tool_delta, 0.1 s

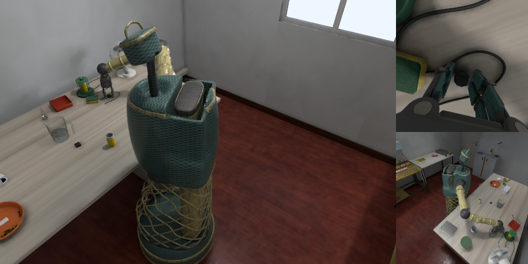R -710 1327 1990, -1 100 0, 96 1 29, 43. Base. Camera 1350, 0 65 76, 100 0 0

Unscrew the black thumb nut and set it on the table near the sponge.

R500500500500500500506 B500500500
